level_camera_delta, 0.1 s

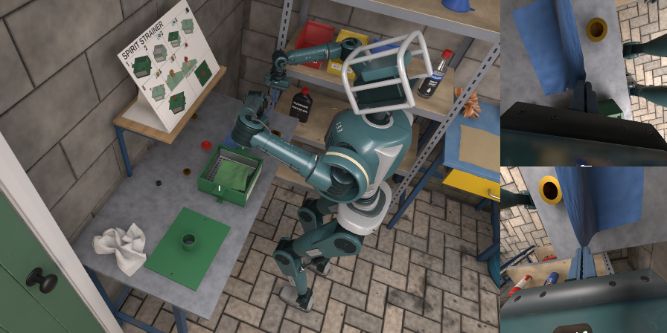R 213 1092 1340, 4 100 -5, -93 6 36, 2. L 123 1092 1125, 13 97 20, 66 7 -75, 2. Base. Camera 1228, 7 76 64, 100 -9 0

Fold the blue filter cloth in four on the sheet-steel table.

R501501500500500500498 L501501499500500500498
